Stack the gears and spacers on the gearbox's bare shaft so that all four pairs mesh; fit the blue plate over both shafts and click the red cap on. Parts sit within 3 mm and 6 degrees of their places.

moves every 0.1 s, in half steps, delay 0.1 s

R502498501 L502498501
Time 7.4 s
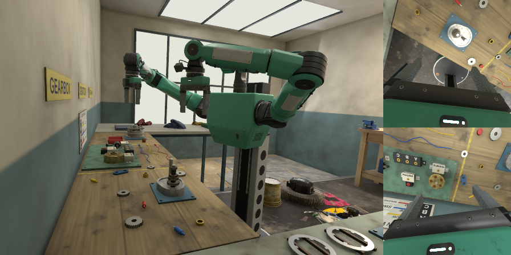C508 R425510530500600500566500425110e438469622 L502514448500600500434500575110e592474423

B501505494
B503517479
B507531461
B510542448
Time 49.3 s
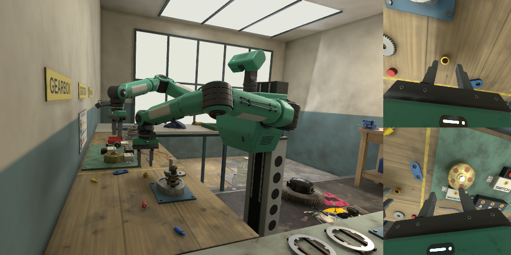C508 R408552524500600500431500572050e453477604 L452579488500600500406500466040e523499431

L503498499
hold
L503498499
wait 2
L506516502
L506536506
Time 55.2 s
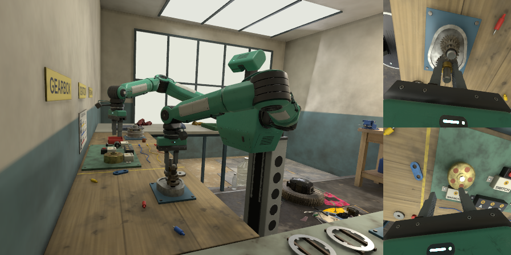C508 R408552524500600500431500572050e453477604 L484572456500600500406500466022e555492401

hold
hold
L501484503
L501464503e503480503
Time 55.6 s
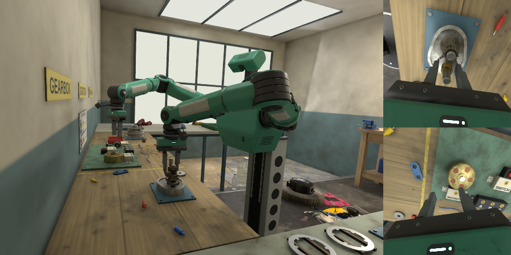C508 R408552524500600500431500572050e453477604 L484572456500600500406500466037e556492401

L503440503e507470504
L504420506e509464505
L506424525500500500538e501466511
L510448556e482470521
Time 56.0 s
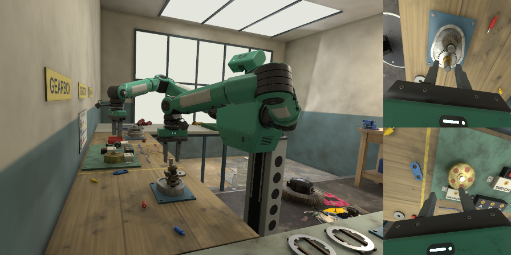C508 R408552524500600500431500572050e453477604 L484561457500600500406500466037e557486402

L515482586
L518508601
L519532604
L518548601
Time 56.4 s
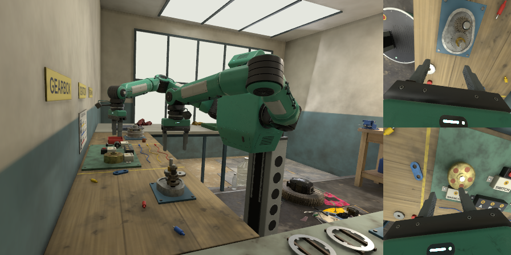C508 R408552524500600500431500572050e453477604 L486555470500600500406500466075e551481407

L517560592
L516570582e441524543
L514568564
L510558544
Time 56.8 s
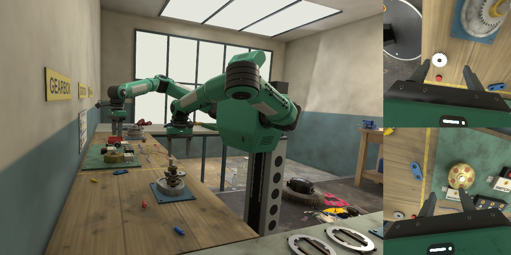C508 R408552524500600500431500572050e453477604 L490566491500600500406500466075e538485417

L507542523
L505530510
L503516503
hold
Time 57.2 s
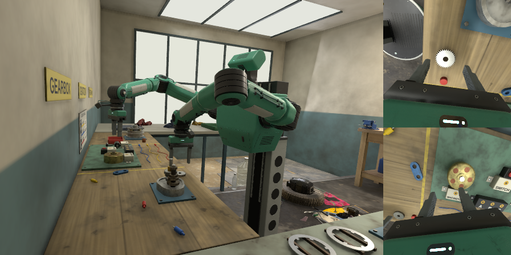C508 R408552524500600500431500572050e453477604 L492578499500600500406500466075e532490422

hold
L502498501
hold
L502504501500498500500
L504516501499494502500
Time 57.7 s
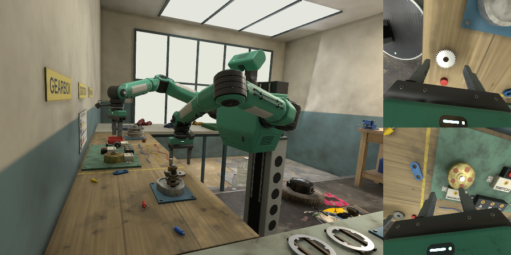C508 R408552524500600500431500572050e453477604 L492579500500600500406500466075e532490422

L503528503499492502500
L504536506500490500500
L503538503500490500500
L504534501
